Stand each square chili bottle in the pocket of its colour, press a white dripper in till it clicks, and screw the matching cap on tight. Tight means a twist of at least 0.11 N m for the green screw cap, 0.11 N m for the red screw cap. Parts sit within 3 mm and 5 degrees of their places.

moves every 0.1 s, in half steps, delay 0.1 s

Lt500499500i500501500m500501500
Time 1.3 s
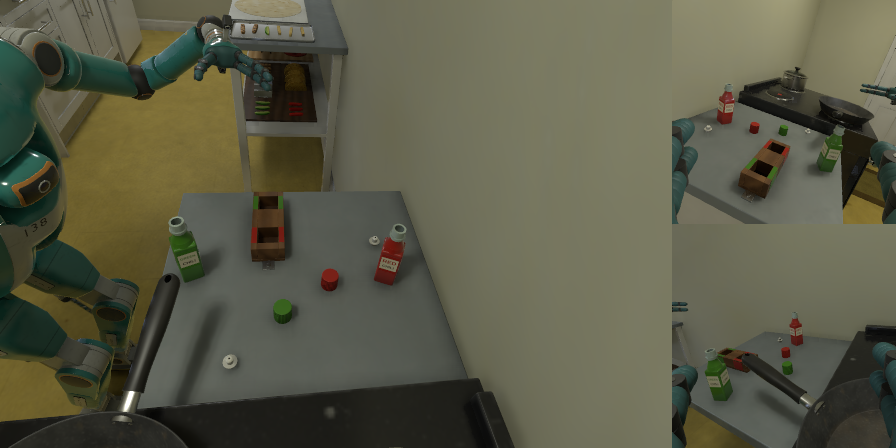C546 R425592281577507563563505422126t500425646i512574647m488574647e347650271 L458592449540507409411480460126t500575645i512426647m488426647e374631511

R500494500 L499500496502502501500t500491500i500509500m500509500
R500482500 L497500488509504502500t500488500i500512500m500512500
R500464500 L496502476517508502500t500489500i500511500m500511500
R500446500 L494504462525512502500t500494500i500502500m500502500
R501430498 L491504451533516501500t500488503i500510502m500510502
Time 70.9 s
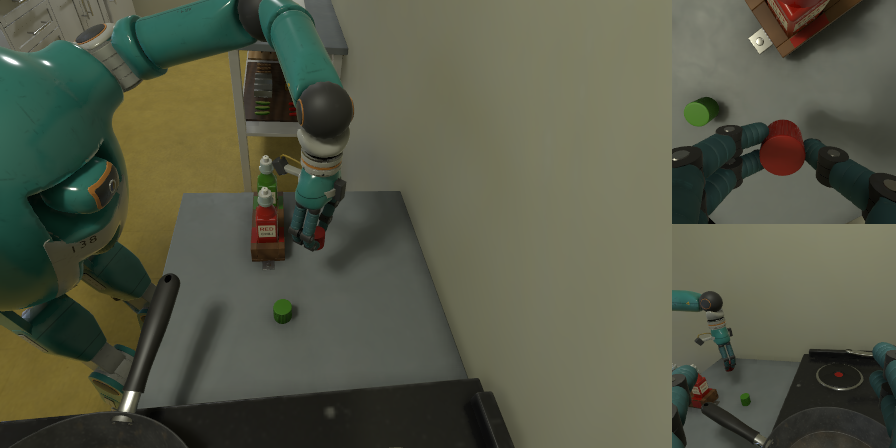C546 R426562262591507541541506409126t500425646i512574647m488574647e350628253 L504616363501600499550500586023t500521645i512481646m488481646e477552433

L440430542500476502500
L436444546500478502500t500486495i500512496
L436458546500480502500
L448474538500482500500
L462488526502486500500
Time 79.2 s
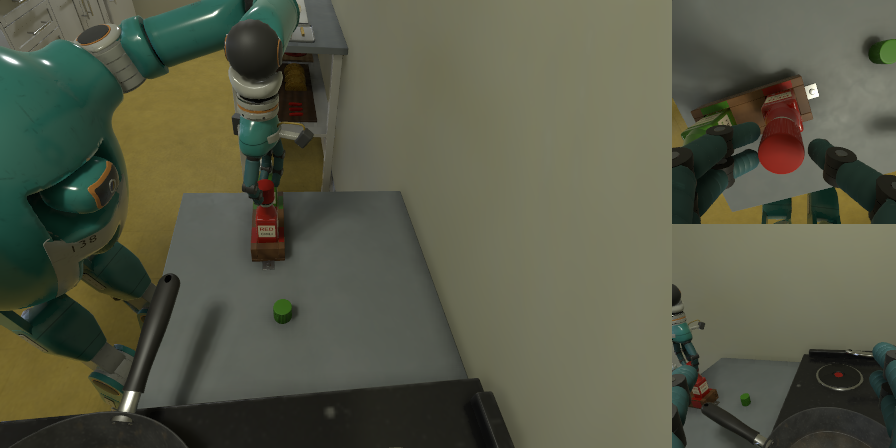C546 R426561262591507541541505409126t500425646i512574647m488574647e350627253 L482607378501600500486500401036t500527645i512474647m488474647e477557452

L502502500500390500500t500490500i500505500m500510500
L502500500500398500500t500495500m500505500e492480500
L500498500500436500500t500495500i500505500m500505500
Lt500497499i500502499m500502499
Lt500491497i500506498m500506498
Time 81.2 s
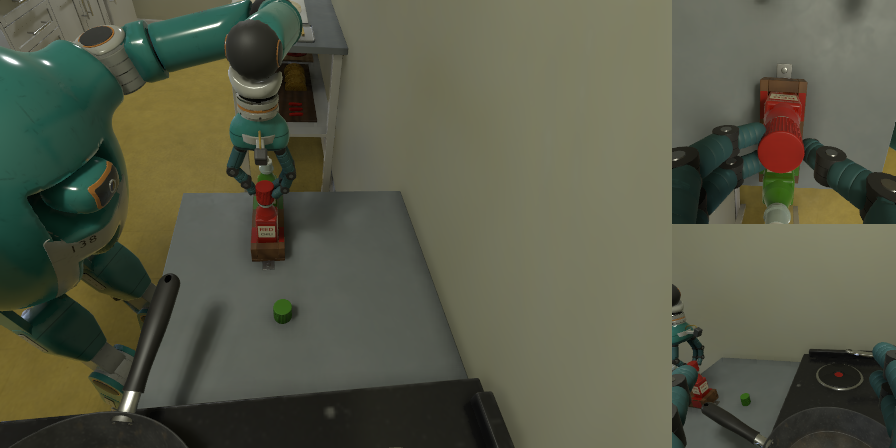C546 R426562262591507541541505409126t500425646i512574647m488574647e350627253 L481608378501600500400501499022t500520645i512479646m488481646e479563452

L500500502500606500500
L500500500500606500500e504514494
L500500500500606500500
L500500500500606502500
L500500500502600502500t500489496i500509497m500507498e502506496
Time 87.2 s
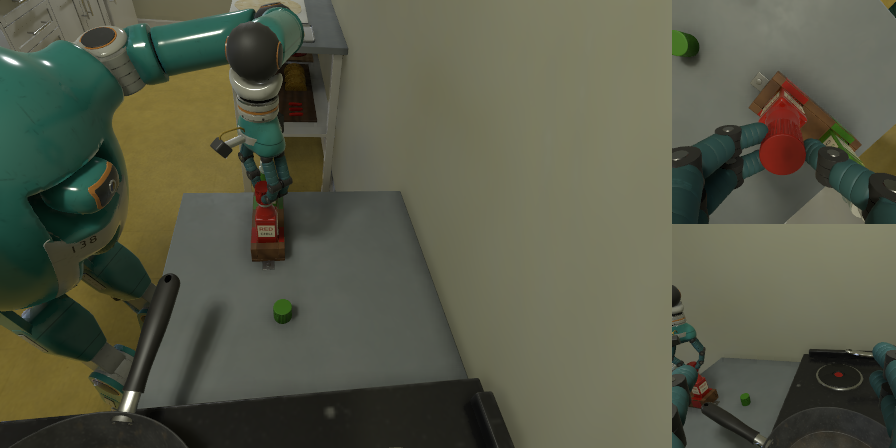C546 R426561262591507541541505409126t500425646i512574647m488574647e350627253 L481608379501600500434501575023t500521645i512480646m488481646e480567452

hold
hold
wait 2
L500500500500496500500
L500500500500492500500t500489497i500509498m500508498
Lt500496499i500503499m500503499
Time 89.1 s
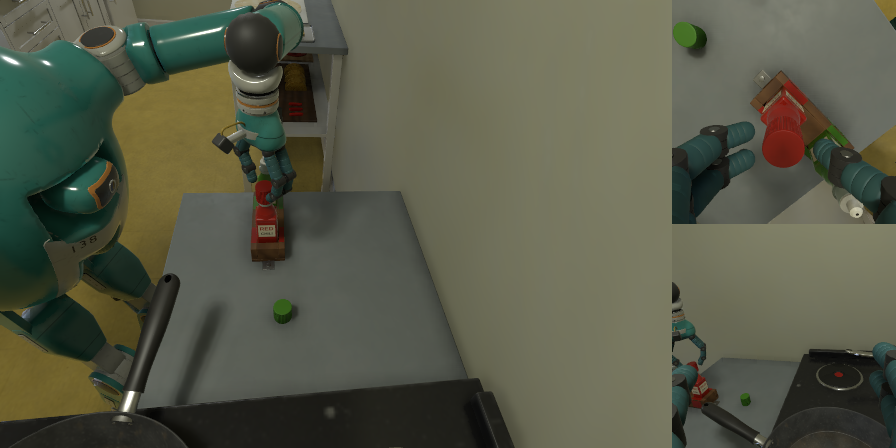C546 R426562262591507541541505409126t500425646i512574647m488574647e350627253 L481605378501600500424500565044t500531645i512470647m488470646e479564451

L508476470500460500500
L514490454500438500500
L516508442502422500500
L517520434502412498500
L519528434500406498500
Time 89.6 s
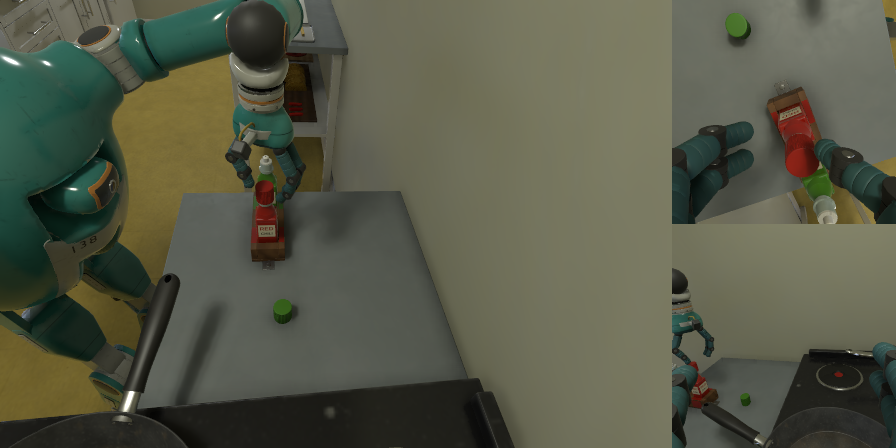C546 R426561262591507541541505409126t500425646i512574647m488574647e350627253 L484600369500600501403500524045t500532645i512469647m488469646e479557441

L518536440498402498500
L516544446500402498500e498504448
L514550448500404498500e498510450
L512554450498404498500e498514456
L512560454498402498500
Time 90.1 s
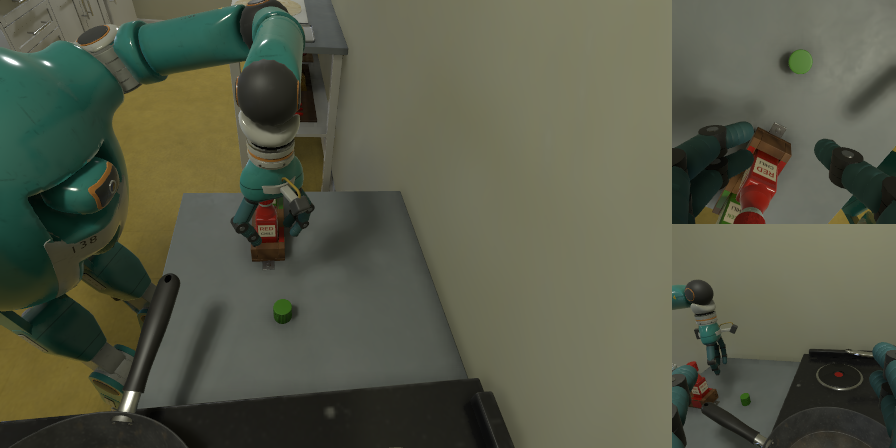C546 R426561262591507541541505409126t500425646i512574647m488574647e350627253 L489611352500600501421501439045t500532645i512469647m488469646e479559426

L512558456500404498500
L512552458500416500500
L510542464498428498500
L506530476500448498500
L504520486500466500500
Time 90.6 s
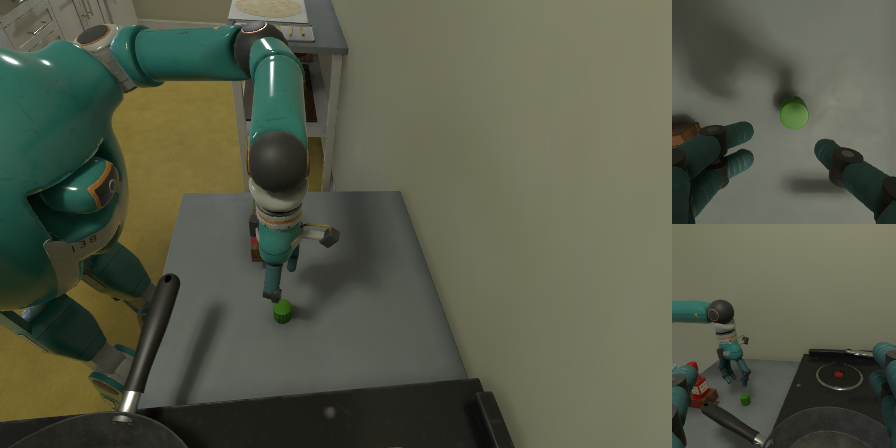C546 R426562262591507541541506409126t500425646i512574647m488574647e350627253 L492625341500600500492500400045t500532645i512469647m488469646e478565414

L502510492500484500500
hold
hold
hold
L500508500498500500500t500499500i500501500m500501500
L500520500t500494499i500505499m500505499
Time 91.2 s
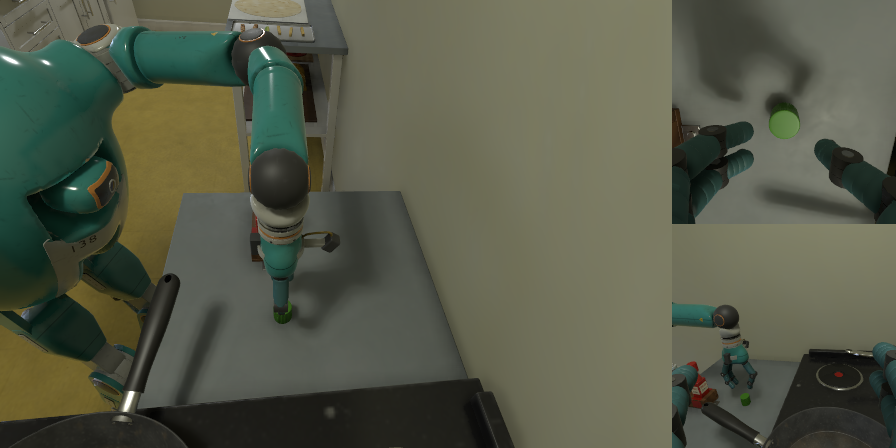C546 R426561262591507541541505409126t500425646i512574647m488574647e350627253 L493628339500600501507501400045t500532645i512469647m488469646e478566411

L502536500t500498500i500501500m500501500
L502544498t500493498i500506499m500505499
L502546500t500500501i500501501m500501501
L500540500t500495500i500504500m500503500
L500528500t500502501i500499501m500500501
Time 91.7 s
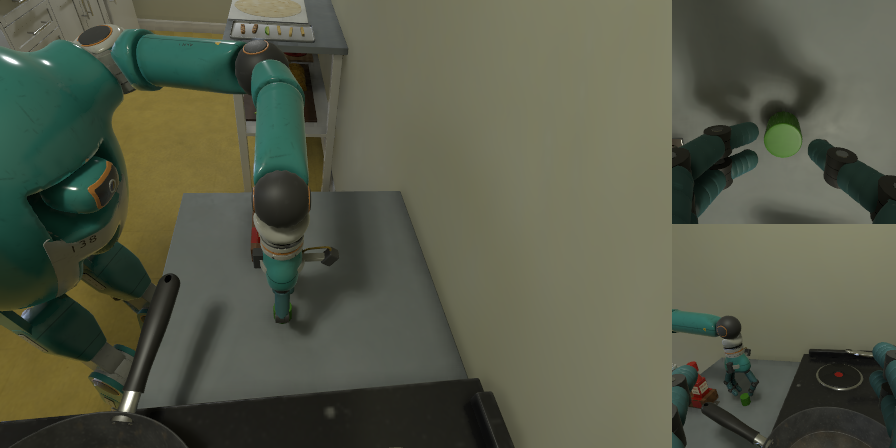C546 R426562262591507541541506409126t500425646i512574647m488574647e350627253 L493637338500600500508500400035t500526644i512474646m488473646e479571412

L500516500500498498500t500497500i500504500m500503500
Lt500496500i500505500m500505500
L500502500500500500500
Lt500496500i500505500m500505500
Lt500496500i500505500m500505500
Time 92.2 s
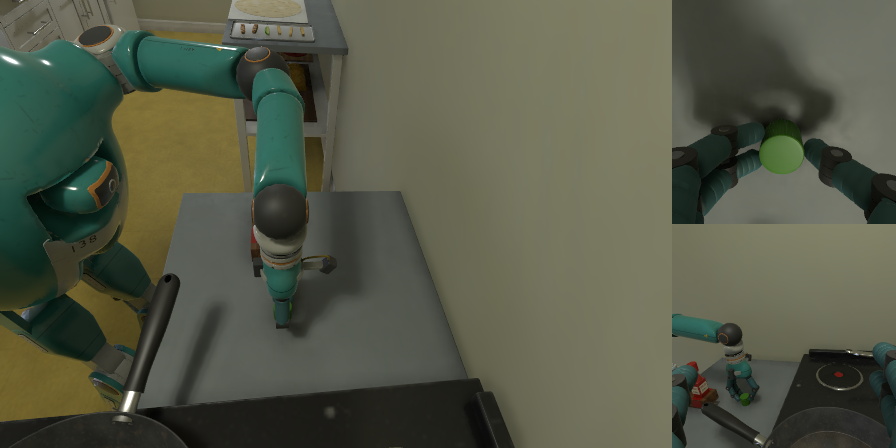C546 R426561262591507541541505409126t500425646i512574647m488574647e350627253 L493642338501600500508500400028t500523645i512478647m488477646e479573411

Lt500501500i500502500m500499500
Lt500495499i500504499m500503499
Lt500489496i500507497m500508497
hold
L500494500t500489496i500508497m500509497
L500488500m500508498
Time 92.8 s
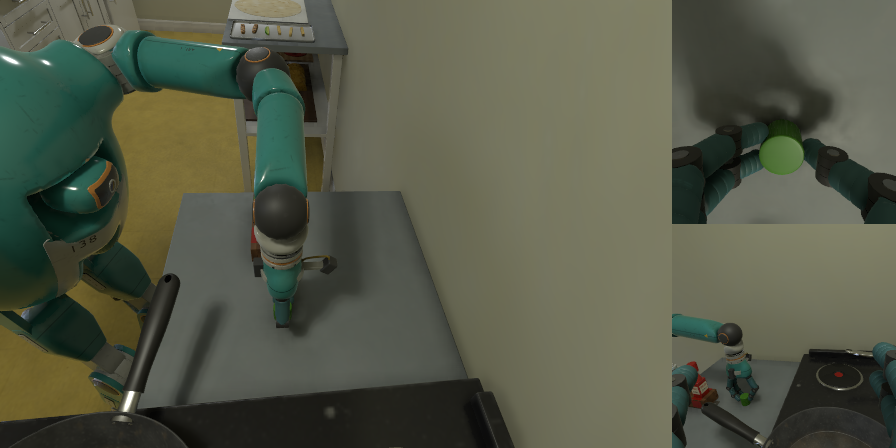C546 R426562262591507541541505409126t500425646i512574647m488574647e350627253 L493642338500600500508500400024t500521645i512481646m488479646e479573411

L500476502500496500500
L498466506500492500500
L496454514500476500500
L494442526500458500500
L492428538500436500500e498442542
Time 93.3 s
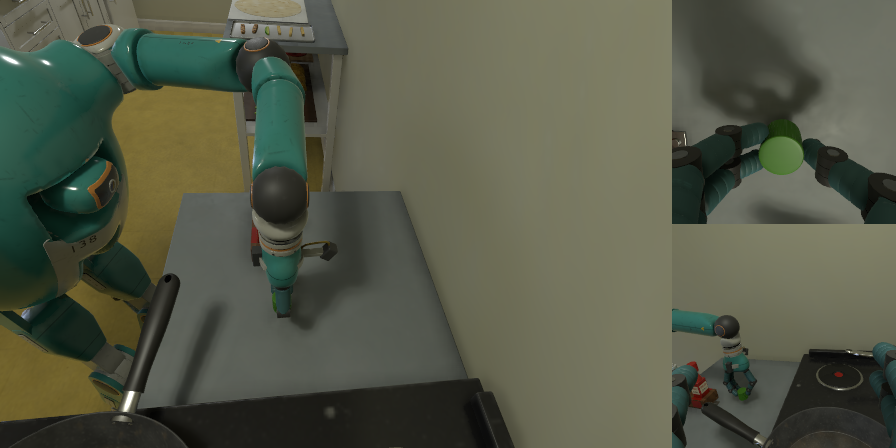C546 R426562262591507541541505409126t500425646i512574647m488574647e350627253 L493634340500600500517500401023t500520645i512481646m488479646e479569413

L490422550500420500500e496436550
L488418556500410500500i500508498m500509498
L488416560500404502500t500488496i500510497m500510497
L488414558502402502500t500486495i500511497m500512497
L486418560502402502500m500512496
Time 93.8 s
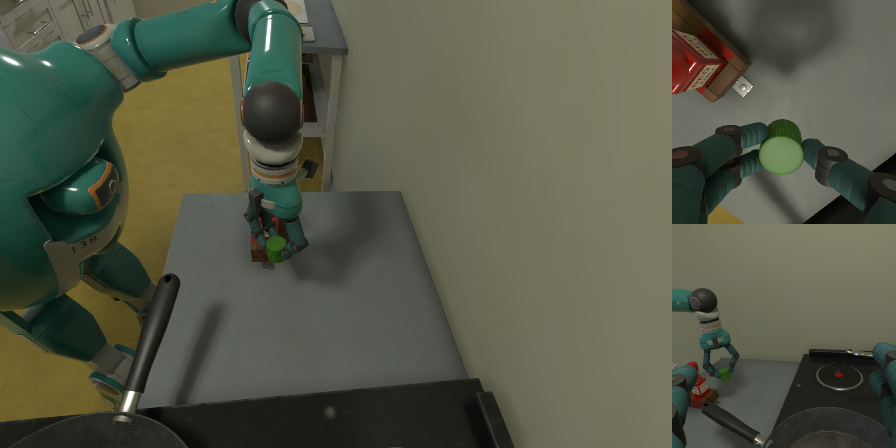C546 R426561262591507541541505409126t500425646i512574647m488574647e350627253 L490613353501600499580499440023t500520645i512481646m488480646e477553428

L486422560502402500500
L486426562502402500500t500485494
L485444570500402500500e470454564
L483464578500402500500e467464576
L479486588500402502500e467478584
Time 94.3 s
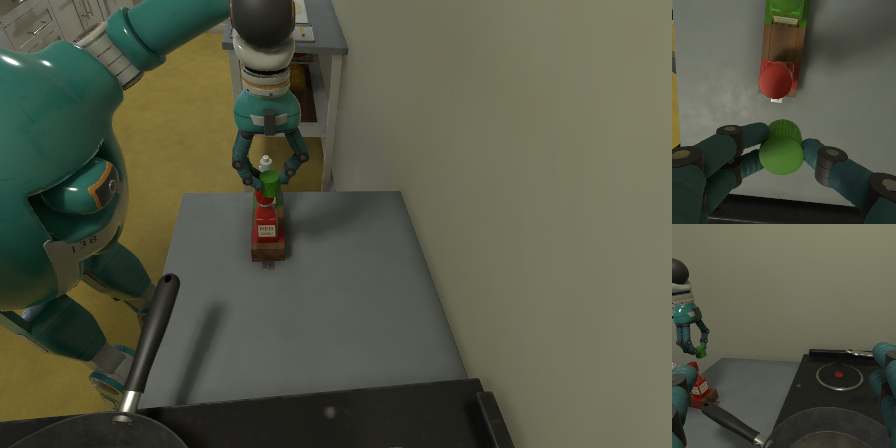C546 R426561262591507541541506409126t500425646i512574647m488574647e350627253 L486593371501600499596499528023t500520645i512481646m488480646e470539444

L479508594502402502500e467490588
L479516592502406500500
L479522584500414500500
L483524568500432502500
L490520550500452502500
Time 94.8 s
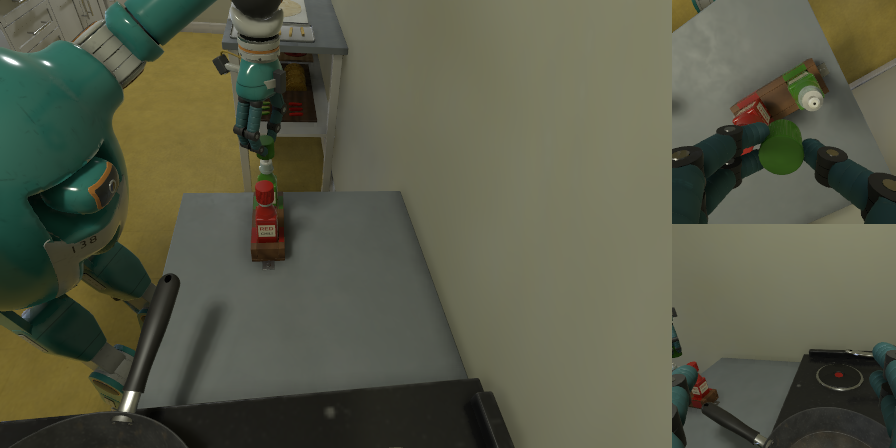C546 R426561262591507541541505409126t500425646i512574647m488574647e350628253 L480594395501600499539500592023t500520645i512481646m488480646e461537468

L496516528502472500500
L498512512502486500500
hold
hold
hold
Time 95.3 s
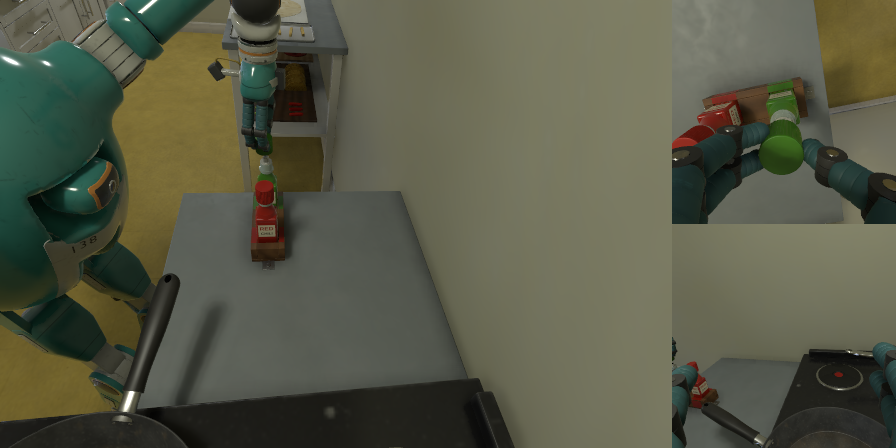C546 R426562262591507541541506409126t500425646i512574647m488574647e350628253 L479598403500600500515500599023t500520645i512481646m488480646e458539475

L500502500
L502506500
L502508500
L502510500
L502510500
L502512500
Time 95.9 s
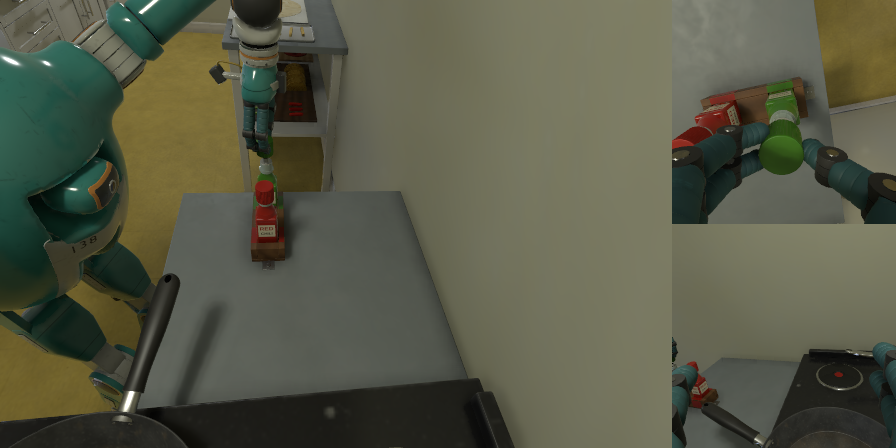C546 R426561262591507541541505409126t500425646i512574647m488574647e350627253 L479599403500600500515500599023t500520645i512481646m488480646e459539475

L502512500
L502512500
L500510500
L500510500
L500510500
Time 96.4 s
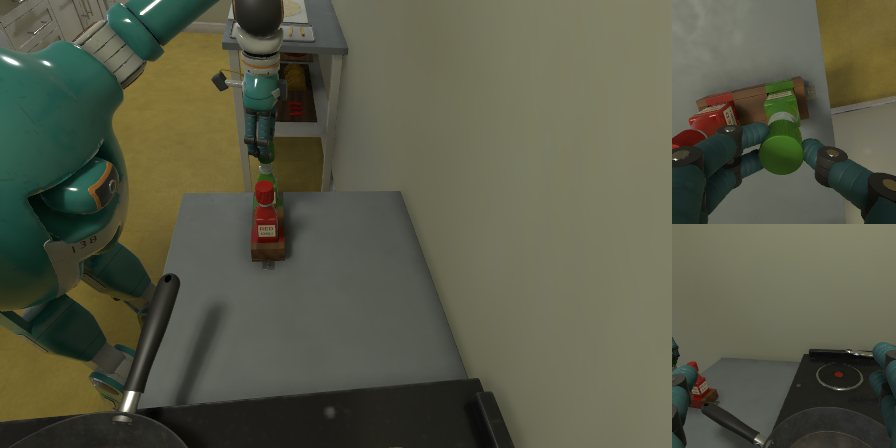C546 R426561262591507541541505409126t500425646i512574647m488574647e350627253 L479603403500600500515500599023t500520645i512481646m488480646e459540475

L500512500
L500512500
L500512500
L500512500
L500510500
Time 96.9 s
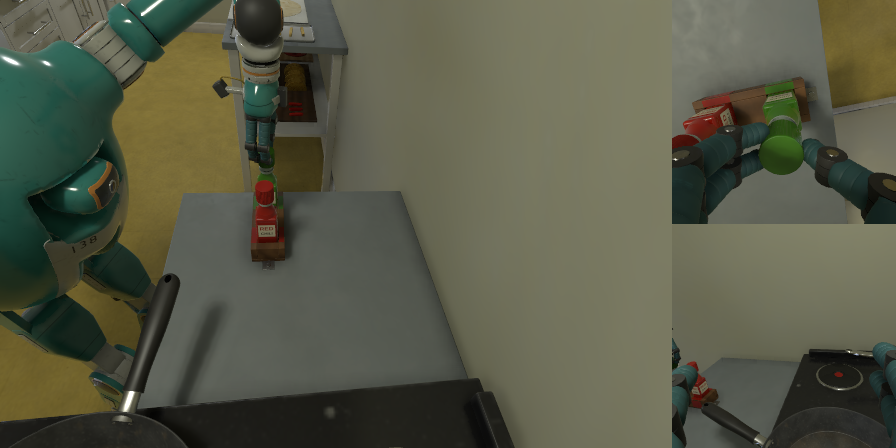C546 R426561262591507541541505409126t500425646i512574647m488574647e350627253 L479606403500600500515500599023t500520645i512481646m488480646e460541475

L500500500
hold
hold
hold
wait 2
L500500500500508500500
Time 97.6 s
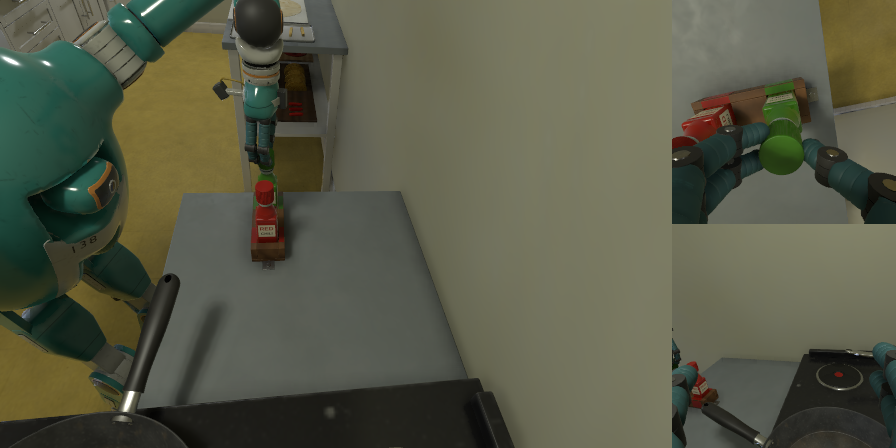C546 R426562262591507541541505409126t500425646i512574647m488574647e350628253 L479606403500600500515500599023t500520645i512481646m488480646e460542475

L502502500500546500500
L502504500500586500500
L502504500500604500500
L502504500500608500500e506510500
L500504500500610500500
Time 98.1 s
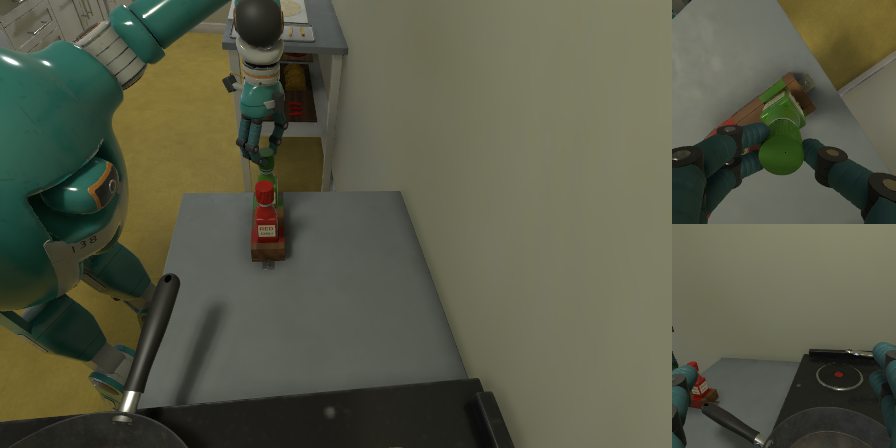C546 R426561262591507541541505409126t500425646i512574647m488574647e350627253 L479606403500600499563500577022t500520645i512481646m488480646e462544475

L500504498500610500500
L500504498500608500500e506510500
L500504498500608500500
L500504498500608500500
L500504498500608500500
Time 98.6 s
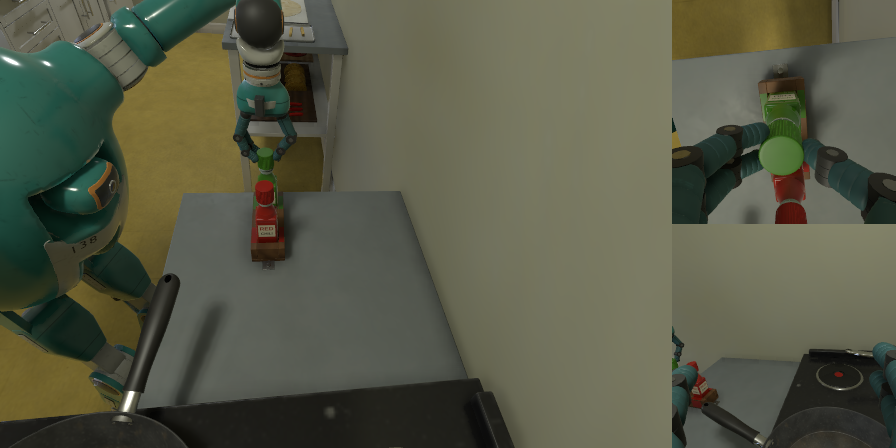C546 R426562262591507541541505409126t500425646i512574647m488574647e350628253 L480607402500600499599500486022t500520645i512481646m488480646e463547476

L498504498500610500500e504506500
L498504500500610500500
L498504500500610500500
L498504500500610500500
L498504500500610500500e504510502
